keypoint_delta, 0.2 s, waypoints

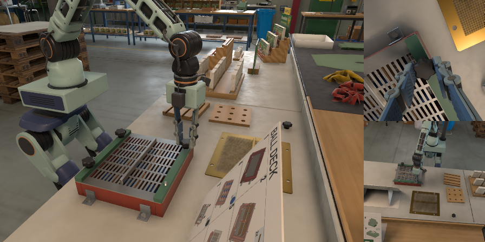R 13 405 654, 1 100 0, 86 -1 -51, 31. Base. Camera 500, 0 46 89, 100 0 0

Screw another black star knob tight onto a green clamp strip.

R499504500532499493464500509 B500500500
